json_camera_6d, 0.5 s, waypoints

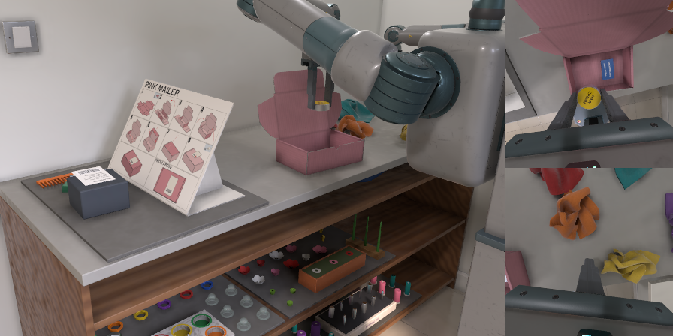R 509 -233 1810, -1 93 36, 93 -12 35, 0. L 209 -200 1489, -2 94 34, 82 -18 54, 56. Base. Camera 1381, 2 -94 -35
{"right": {"position": [0.509, -0.233, 1.810], "rotation": [-0.374, -0.335, 0.865, 0.927, -0.120, 0.354], "gripper": 0.000}, "left": {"position": [0.209, -0.200, 1.489], "rotation": [-0.566, -0.288, 0.772, 0.824, -0.180, 0.537], "gripper": 0.056}, "base": [0.000, 0.000, 0.000]}

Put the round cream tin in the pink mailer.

{"right": {"position": [0.509, -0.233, 1.810], "rotation": [-0.374, -0.334, 0.865, 0.927, -0.121, 0.354], "gripper": 0.000}, "left": {"position": [0.264, -0.135, 1.591], "rotation": [-0.565, -0.296, 0.770, 0.825, -0.185, 0.535], "gripper": 0.054}, "base": [0.000, 0.000, 0.000]}
